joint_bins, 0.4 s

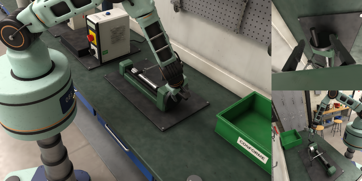R joints 0 57 5 98 -110 -22 -20, 646 130 168, 26 43 -87, -62 -62 -49, 65. Torso joints 410. Camera 576 -790 919, -12 77 -63, 99 15 0

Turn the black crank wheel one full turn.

134 99 120 151 122 117 129 254 128
